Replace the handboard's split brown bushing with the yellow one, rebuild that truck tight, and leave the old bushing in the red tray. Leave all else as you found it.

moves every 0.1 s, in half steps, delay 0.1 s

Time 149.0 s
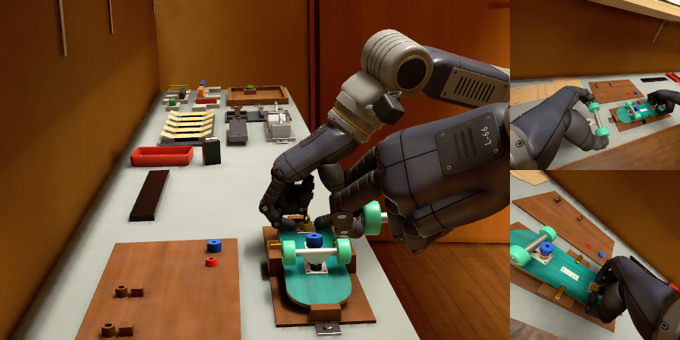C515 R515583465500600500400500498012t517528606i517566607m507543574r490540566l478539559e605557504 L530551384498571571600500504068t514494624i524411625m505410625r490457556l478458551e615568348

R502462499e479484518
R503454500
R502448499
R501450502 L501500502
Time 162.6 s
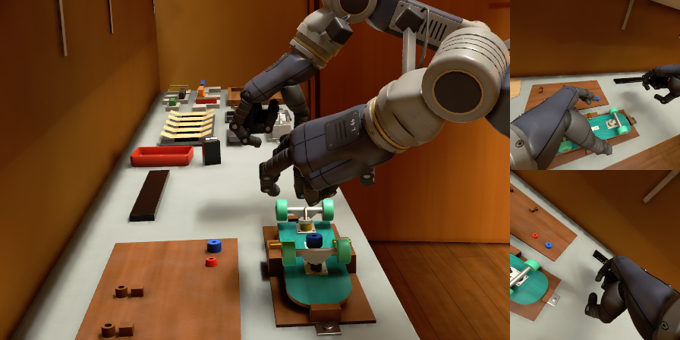C515 R505565501500600500400500497013t517527606i517567607m507543574r490540566l478539559e601543519 L519561446498571571600500503092t515507624i524400625m507400626r490460566l478461559e611563391

R486502456 L517492401e506520434
R480504440 L519494399e506518431
R473506423 L519494399e507514428
R468506411 L518494402e508510427
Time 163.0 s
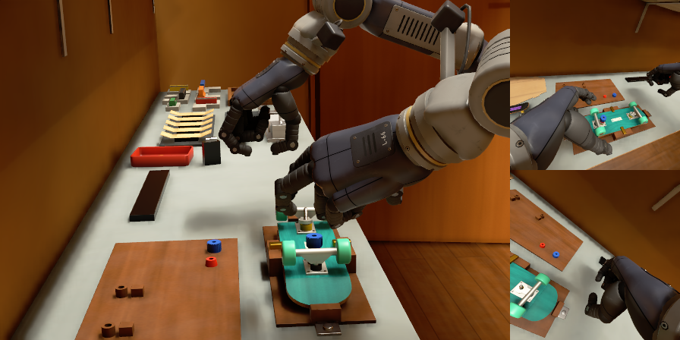C515 R501566490500600500400500496013t517527606i517567607m507543574r490540566l478539559e596543517 L522560423498571570600500503092t515507624i524400625m507400626r490460566l478461559e613568375

R465506408 L517494401e510506426
R465508408 L519494399500500500500e514502424
R468508408 L518494402
R471508411 L519492409
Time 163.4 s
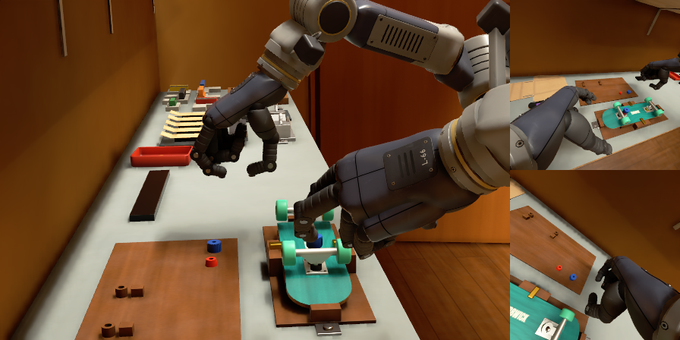C515 R493568470500600500400500497013t517527606i517567607m507543574r490540566l478539559e584542511 L526559401498571570600500503092t515507624i524400625m507400626r490460566l478461559e615569357

R473512423 L517496419e519494457
R476520436 L513496436e515494468
R485534455 L510498457e508498488
R492544475 L507498475500498500500
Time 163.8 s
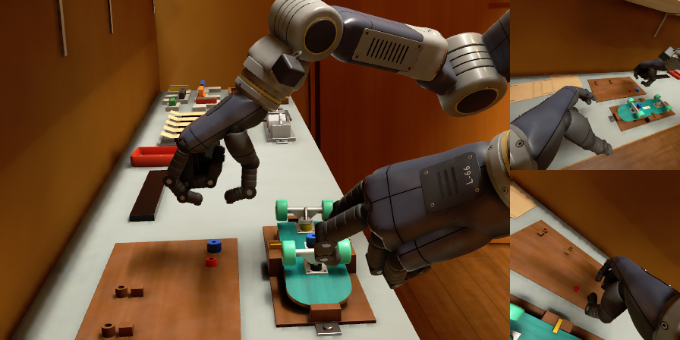C515 R487572454500600500400500496013t517527606i517567607m507543574r490540566l478539559e574540502 L529557385498571571600500503092t515507624i524400625m507400626r490460566l478461559e619568347

R499538490 L505500490
R502524499 L504500499500500500500
R503512500
L501500502
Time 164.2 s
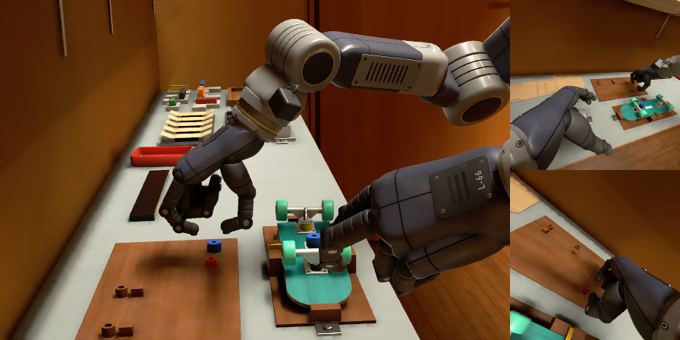C515 R486579452500600500400500497013t517527606i517567607m507543574r490540566l478539559e574543499 L529557383497571571600500504092t515507624i524400625m507400626r490460566l478461559e620568346

hold
hold
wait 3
L503500500
hold
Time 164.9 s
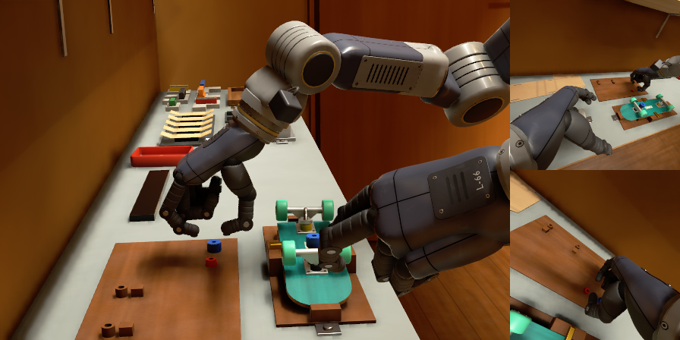C515 R486579452500600500400500497013t517527606i517567607m507543574r490540566l478539559e575543499 L529558383497571571600500504092t515507624i524400625m507400626r490460566l478461559e620568347

hold
R501508502 L504500502
R500520503e501502502
R500532503e504504499 L503500500
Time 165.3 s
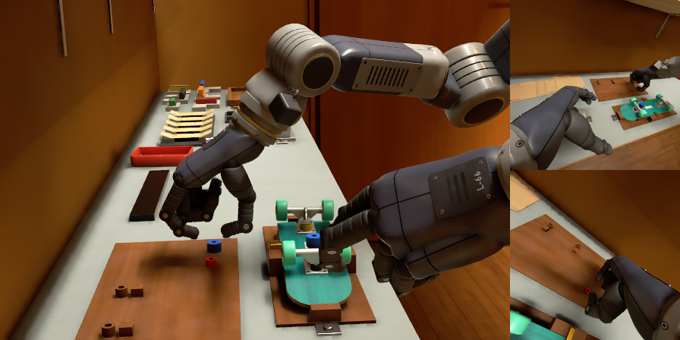C515 R486581452500600500400500497013t517527606i517567607m507543574r490540566l478539559e575543499 L529558383497571571600500504092t515507624i524400625m507400626r490460566l478461559e620568346

R500534503e507508496
R500528500
R502518499
R502512499
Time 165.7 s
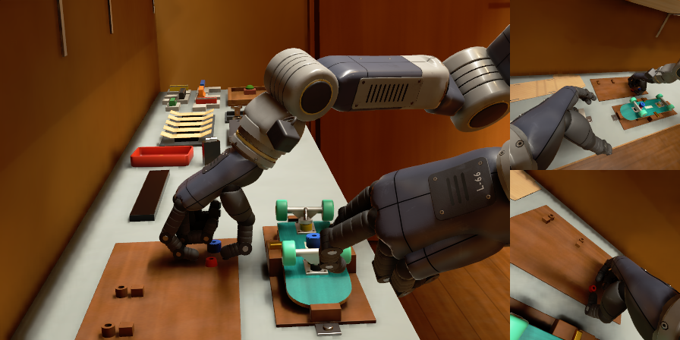C515 R485588452500600500400500497013t517527606i517567607m507543574r490540566l478539559e576545498 L529558383497571571600500504092t515507624i524400625m507400626r490460566l478461559e620568346

R503508500
R503504500
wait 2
Rt500505500i500496501
hold
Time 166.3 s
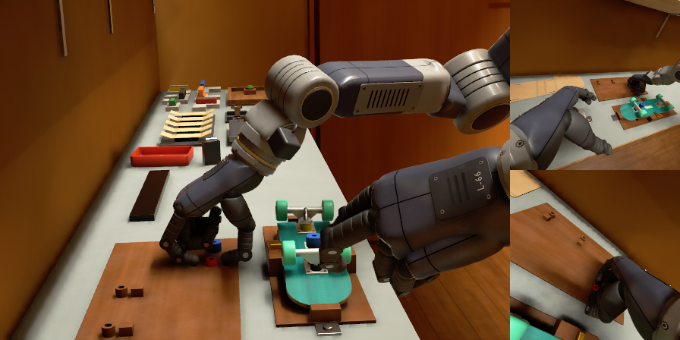C515 R485589452500600500400500497013t517527606i517567607m507543574r490540566l478539559e577546498 L529558383497571571600500504092t515507624i524400625m507400626r490460566l478461559e620568346

Ri500496501
Ri500495500
hold
Rt500501500i500495500
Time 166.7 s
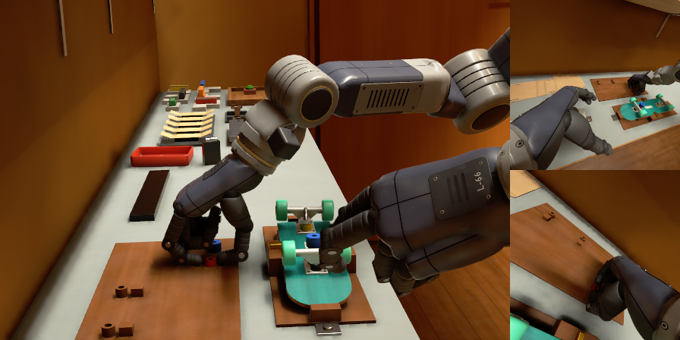C515 R485589452500600500400500497006t517532606i518563608m507543574r490540566l478539559e577546498 L529558383497571571600500504092t515507624i524400625m507400626r490460566l478461559e620568346

Rt500502500i500495500
Rt500503500
Rt500500499i500499499
Rt501502498i501498498m500500498r500501498l501500499
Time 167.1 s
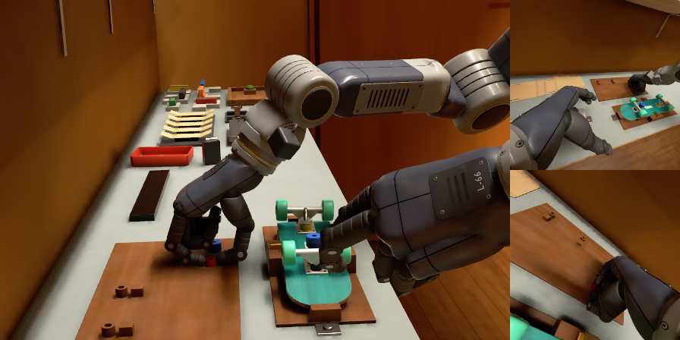C515 R485589452500600500400500497003t517533607i518559608m507543574r490540566l478539559e577546498 L529558383497571571600500504092t515507624i524400625m507400626r490460566l478461559e620568346

Rt501504497i501496497m500500497r500500497l501500497
Rm500500497
Rt501504499i501495499m500500497r500500497
Rm500500497r500500497l500500498
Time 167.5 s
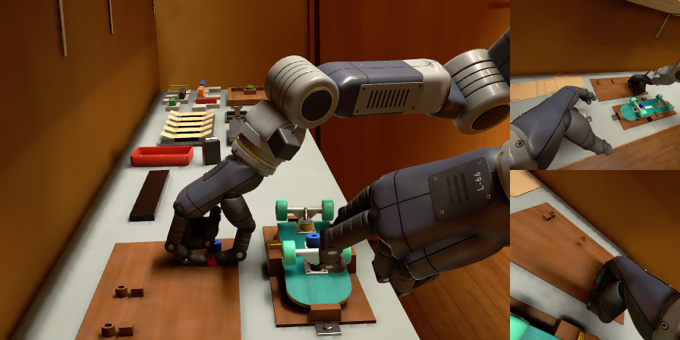C515 R485589452500600500400500497002t517534605i519558606m507543571r490540564l479539557e577546498 L529558383497571571600500504092t515507624i524400625m507400626r490460566l478461559e620568346

Rm500500497l500500498
Rt500505498m500500497r500500497l500501498
Ri500495498m500500497l501501498
R503496500
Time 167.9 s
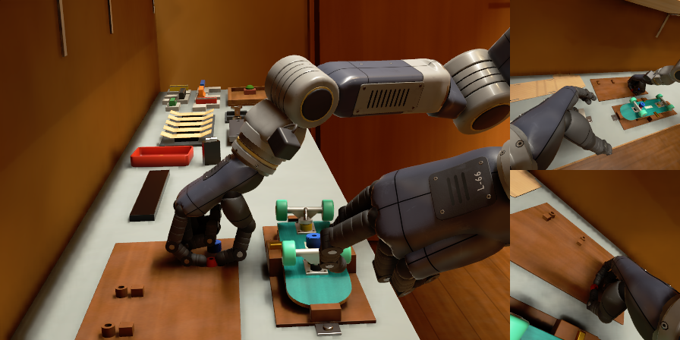C515 R485589452500600500400500497002t518534606i519558607m507543567r490540561l479540554e577546498 L529558383497571571600500504092t515507624i524400625m507400626r490460566l478461559e620568346

R503490500t501505498m500500497r500501497l500501498
R500484500
R500482500
R503476500m500501499r499501499l500501499
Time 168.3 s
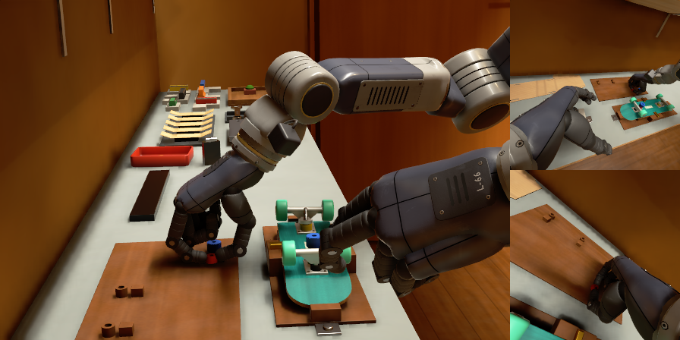C515 R486587452500600500400500497002t517534606i518558607m507544564r490541557l479541552e576545498 L529558383497571571600500504092t515507624i524400625m507400626r490460566l478461559e620568346

R501466502
R504456502
R511450504r500502499
R525454510e504490520
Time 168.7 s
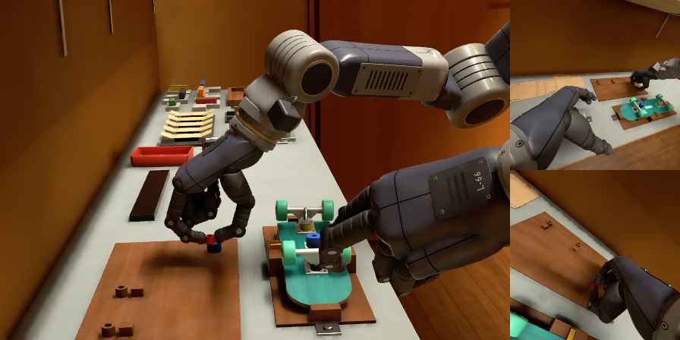C515 R486581452500600500400500497002t517534606i518558607m507544563r490541557l478542551e575543499 L529558383497571571600500504092t515507624i524400625m507400626r490460566l478461559e620568346

R543468519e522502526
R560482527e544516526
R576488532500502500500e559526526
R578490533e564528522
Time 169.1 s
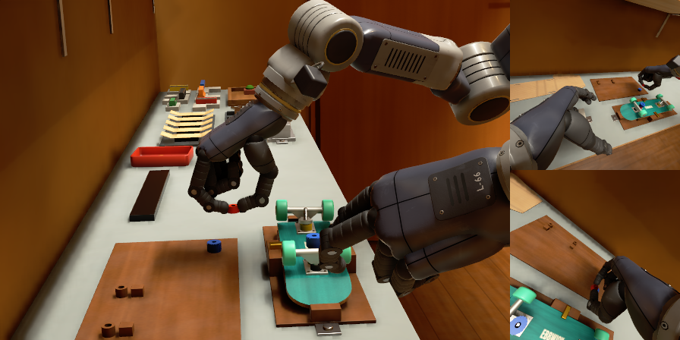C515 R494573456500600500400500497002t517534606i518558607m507544563r490543556l478542551e580544504 L529558383497571571600500504092t515507624i524400625m507400626r490460566l478461559e620568346

R574492531e563526517
R563494527
R550498521
R532506512
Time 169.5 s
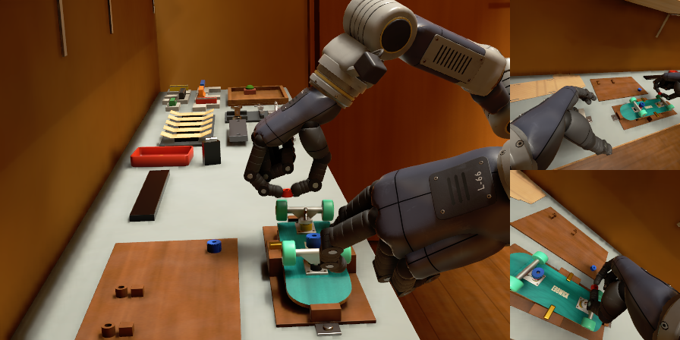C515 R510571463499600500400499498002t517534606i518558607m507544563r490543556l478542551e595550508 L529558383497571571600500504092t515507624i524400625m507400626r490460566l478461559e620568347

R515514505
R506514500
R503506500
hold
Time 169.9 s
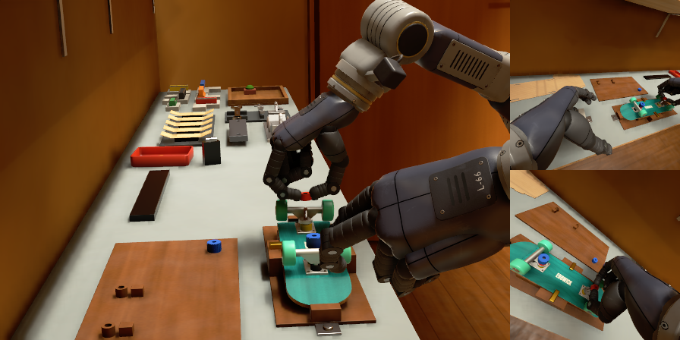C515 R515574465500600500400500497002t517534606i518558607m507544563r490543556l478542551e600553507 L529558383497571571600500504092t515507624i524400625m507400626r490460566l478461559e620568347

hold
hold
hold
R500506500
R500512500
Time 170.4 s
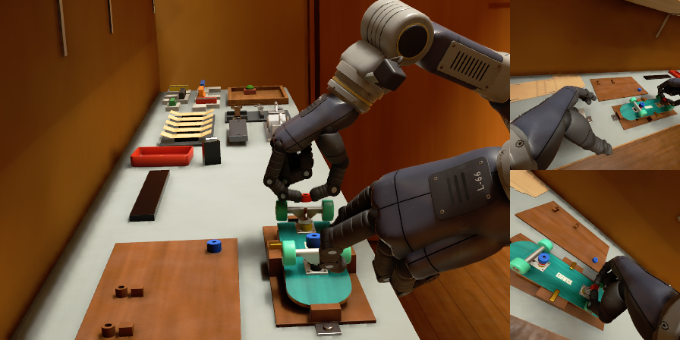C515 R515574465500600500400500497002t517534606i518558607m507544563r490543556l478542551e600553507 L529558383497571571600500504092t515507624i524400625m507400626r490460566l478461559e620568347

R503512500
R503508500
R501504502
R501504502
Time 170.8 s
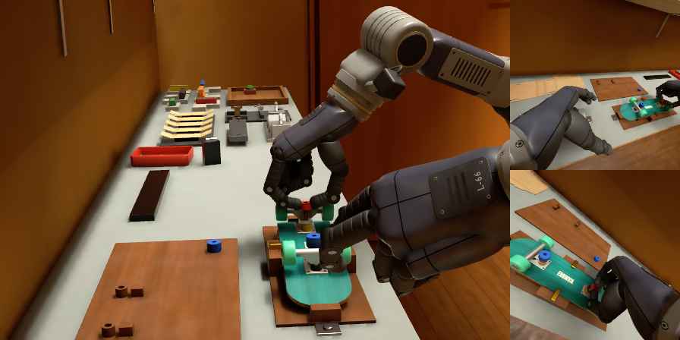C515 R515576465500600500400500497002t517534606i518558607m507544563r490543556l478542551e602554507 L529558383497571571600500504092t515507624i524400625m507400626r490460566l478461559e620568347

hold
hold
hold
hold
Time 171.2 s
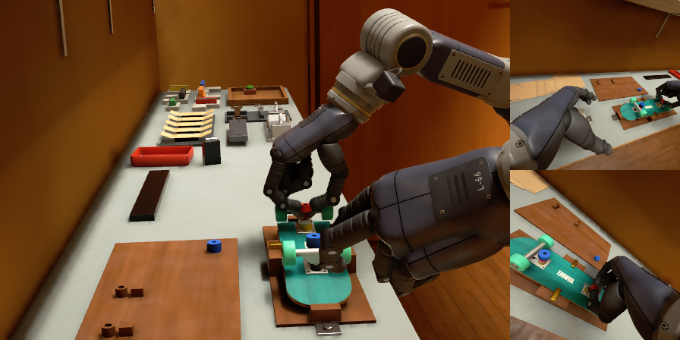C515 R515577465500600500400500497002t517534606i518558607m507544563r490543556l478542551e602554506 L529558383497571571600500504092t515507624i524400625m507400626r490460566l478461559e620568347

R502502499
R502504499
R502506499
R503506500
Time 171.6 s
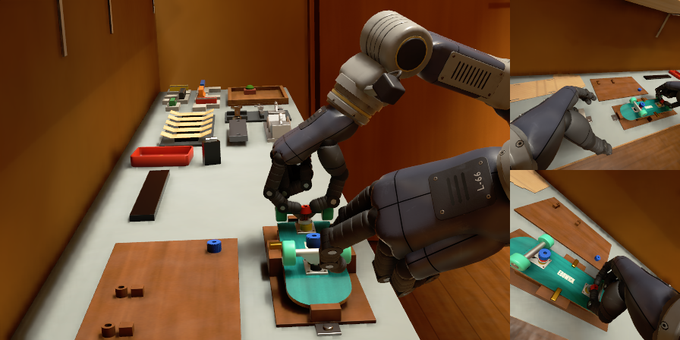C515 R515578465500600500400500498002t517534606i518558607m507544563r490543556l478542551e602555506 L529558383497571571600500504092t515507624i524400625m507400626r490460566l478461559e620568347

R503504500
R502504499t501504498i501496498
Rt500501500i500499500
Rt500499500i500501500
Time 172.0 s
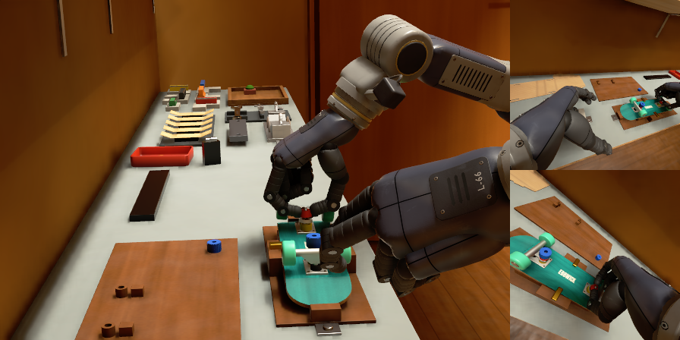C515 R515579465500600500400500497002t518534606i519558607m507544563r490543556l478542551e603555506 L529558383497571571600500504092t515507624i524400625m507400626r490460566l478461559e620568347

R501502502t500497500i500502500
Rt500496500i500503499
Rt500496501i500503500
Rt499497500i499503500
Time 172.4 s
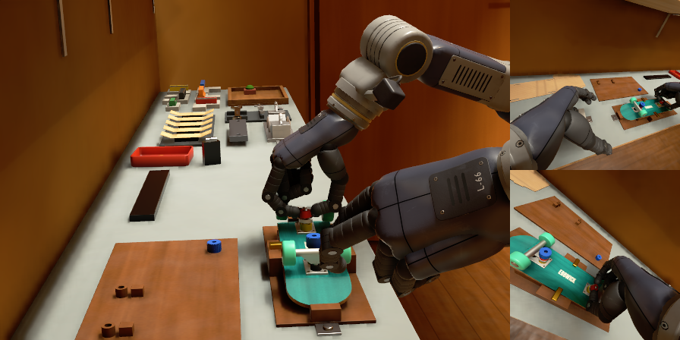C515 R515579465500600500400500497006t518531606i518561607m507544563r490543556l478542551e603555506 L529558383497571571600500504092t515507624i524400625m507400626r490460566l478461559e620568347

hold
R503500500t499498500
R501492502
R501482502
R503474500e486486512
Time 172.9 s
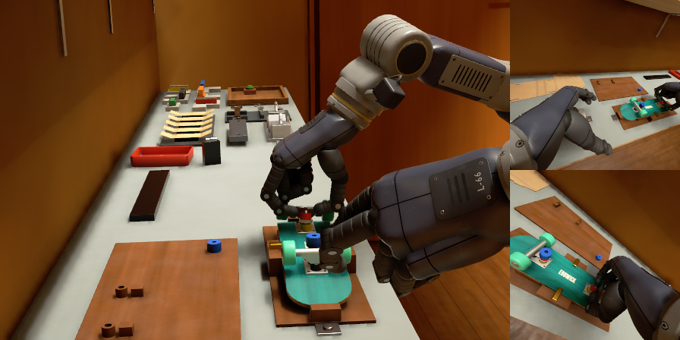C515 R515578465500600500400500498010t517528606i518563607m507544563r490543556l478542551e603555506 L529558383497571571600500504092t515507624i524400625m507400626r490460566l478461559e620568347

R503472500t500502500i500501500m500499505r500498504l501498502
R502466499m500500506r500499503l500499502
R502462499m500500507r500498507l501498506
R502466499m500500506r500500504l500499504
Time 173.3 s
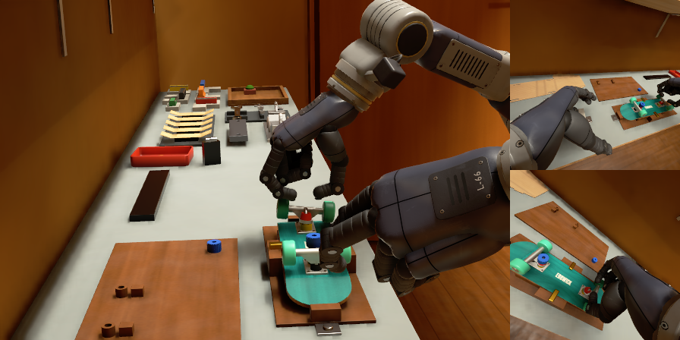C515 R515572465500600500400500498009t517529606i518564608m507544567r490542559l479541553e600552508 L529558383497571571600500504092t515507624i524400625m507400626r490460566l478461559e620568346

R503476500m500499505r500499503
R501486502r500500502l500500502
Rr500500502
Rr500500502l500500502
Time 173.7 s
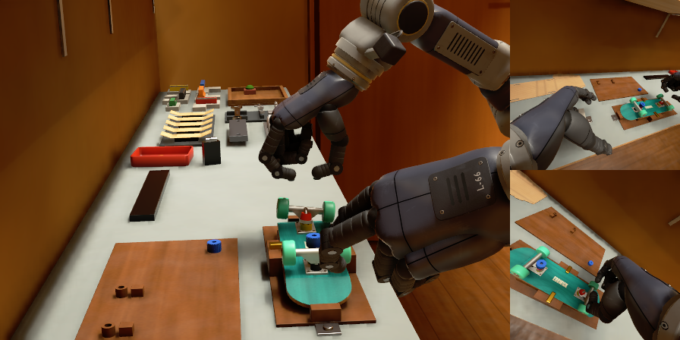C515 R515567465500600500400500498008t517530606i518564608m507543573r490541563l478540557e597550509 L529558383497571571600500504092t515507624i524400625m507400626r490460566l478461559e620568346

Rr500500502
hold
Rt501497504i499504506
Rt501486514i497517515
Rt502470518i497532517
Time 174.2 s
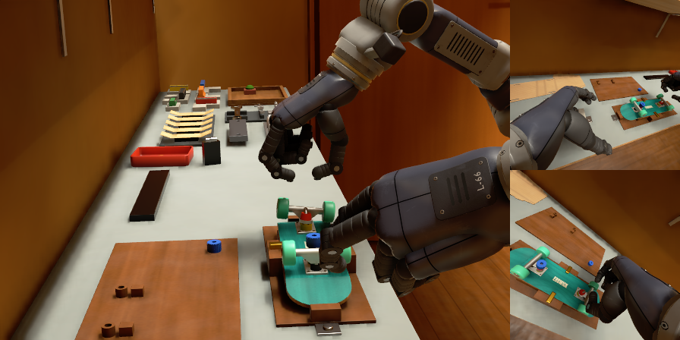C515 R515567465500600500400500497011t517529609i517566611m507543574r490541566l478540559e597550509 L529558383497571571600500504092t515507624i524400625m507400626r490460566l478461559e620568346

Rt499466513i499535509r500499500l501500501
Rt498471503
Rt497485498i501510498
hold
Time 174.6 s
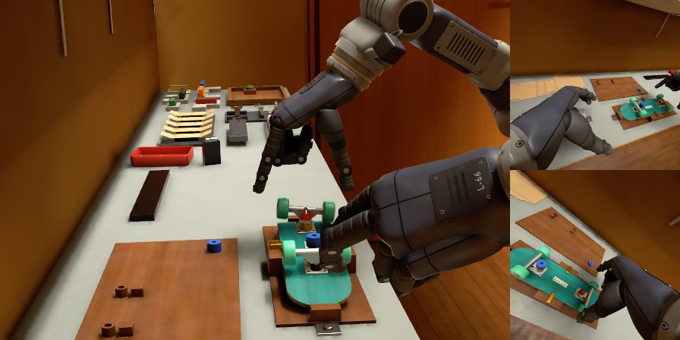C515 R515567465500600500400500497067t517492624i515604624m507543574r490540566l479540560e597550509 L529558383497571571600500504092t515507624i524400625m507400626r490460566l478461559e620568346

R502498499
Rt499499500
hold
hold
R492500499500496500500t500509501i500496501
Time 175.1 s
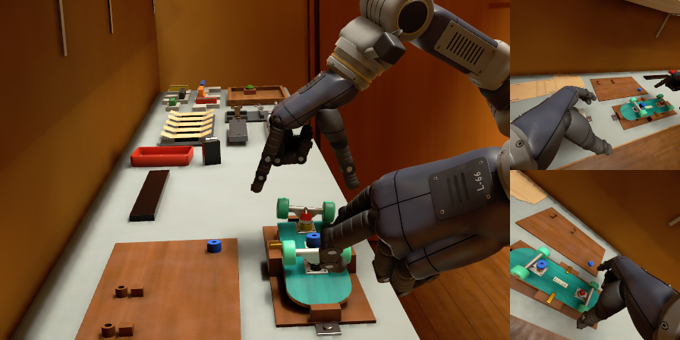C515 R515567465500600500400500497071t515488623i515605624m507543574r490540566l479540560e596550509 L529558383497571571600500504092t515507624i524400625m507400626r490460566l478461559e620568346

R480500499500490500500t500512501i500489501
R463498497500484500500t500513501i500488501
R449498496500478500500t500513500i500487500
R435502495500470500500t500513500i500487500e454464511
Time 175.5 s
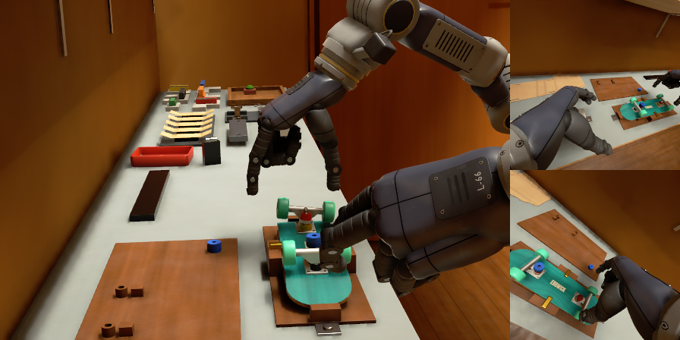C515 R510567465500600500400500490055t515499624i515595625m507543574r490540566l479540560e593548510 L529558383497571571600500504092t515507624i524400625m507400626r490460566l478461559e620568346

R427502495500466500500t500513500i500487500e448458508
R429500495498468501500t500513500i500487500e449462499
R437504494500470503500t500511500i500488500
R452520497500476503500t500509500i500494500
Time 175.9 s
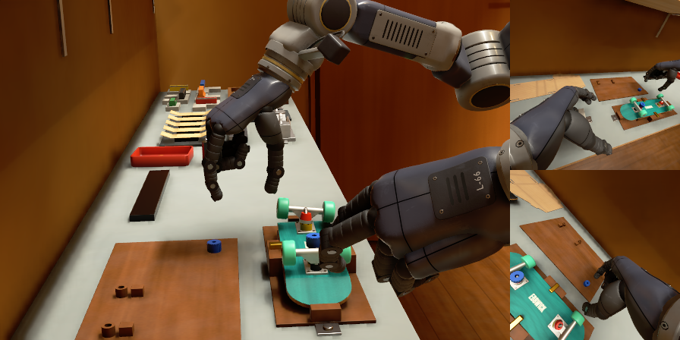C515 R494567464501600500406501467032t515514624i515579625m507543574r490540566l479540560e582539511 L529558383497571571600500504092t515507624i524400625m507400626r490460566l478461559e620568346

R467536499498484501500t500501500i500496500
R483536499t500502500i500497500
R496526498501498502500t501500500i500498500
R503512500t500506499i500494499m500500499r500500499l500500499
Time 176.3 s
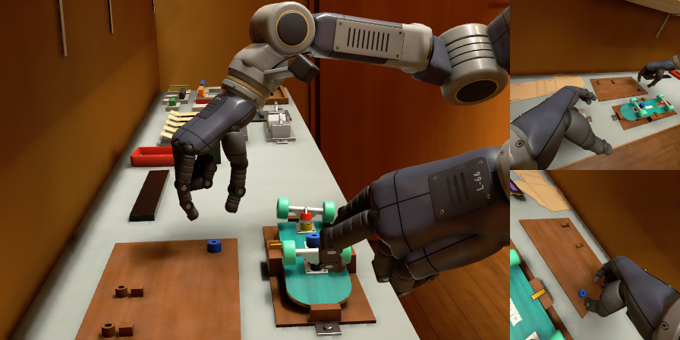C515 R486574463501600499411500455022t515521624i515572625m507543574r490540566l479540560e577538508 L529558383497571571600500504092t515507624i524400625m507400626r490460566l478461559e620568347

Rt500501500i500499500m500501501r500500501l500499500
Rt500505499i500496499m500501500r500500499l500500499
Rt500499500i500502500m499500501r500500501l500500501
Rt500503500i500497500m499500500r500500499l500500499
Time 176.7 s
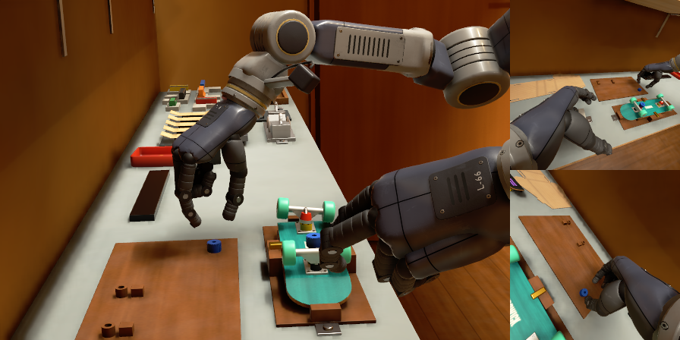C515 R486575463500600500411500454016t515525624i515568625m507544574r490540566l479539559e578539508 L529558383497571571600500504092t515507624i524400625m507400626r490460566l478461559e620568347

Rt500506499i500494499m500500497r500501498l500500498
Rt501508499i501492499m500500497r500500497l501500497
Rt500497501i500503501m500500501r500500501l500500501
R502500499m500500502
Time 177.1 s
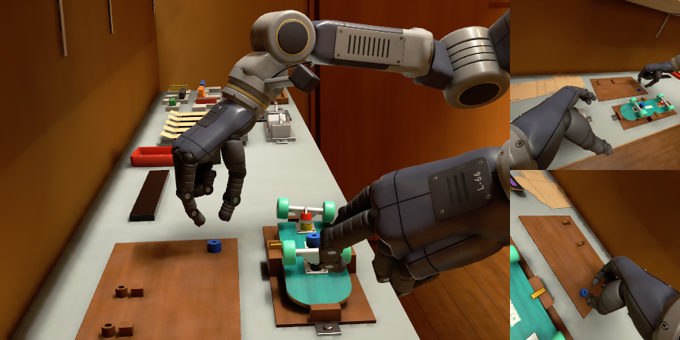C515 R486576463500600500411500454007t516531623i516563624m506543571r490540563l479539557e578539508 L529558383497571571600500504092t515507624i524400625m507400626r490460566l478461559e620568347

R502508499i499507501m500500502l500500502
R503518500m500500501
R503526500
R503528500
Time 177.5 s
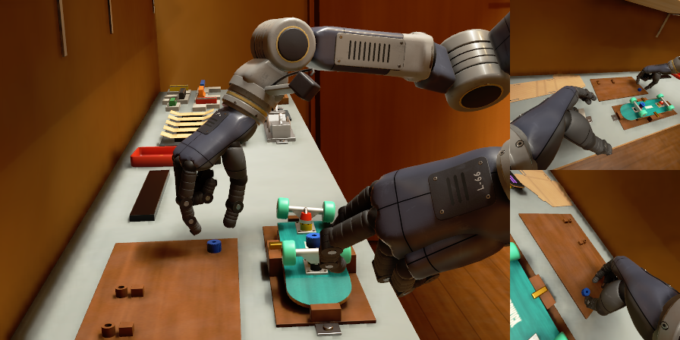C515 R486578463500600500411500454018t515524625i515570625m506543574r490540566l479539559e578540507 L529558383497571571600500504092t515507624i524400625m507400626r490460566l478461559e620568347

R503524500
R502516499
R502508499
R503506500
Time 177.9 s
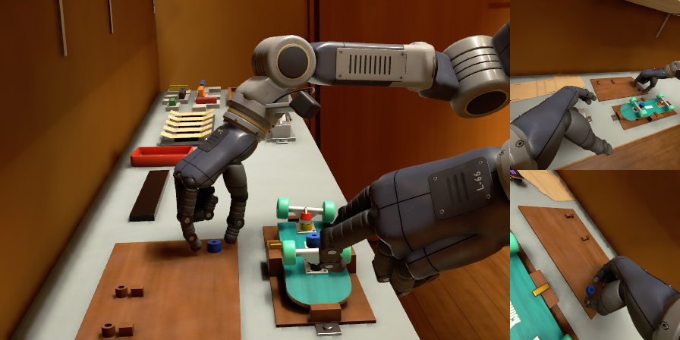C515 R486583463500600500411500454018t515524625i515570625m506543574r490540566l479539559e579542506 L529558383497571571600500504092t515507624i524400625m507400626r490460566l478461559e620568347

hold
hold
Rt500506500i500496500
R502500499t500507500
Rt500507500i500495500
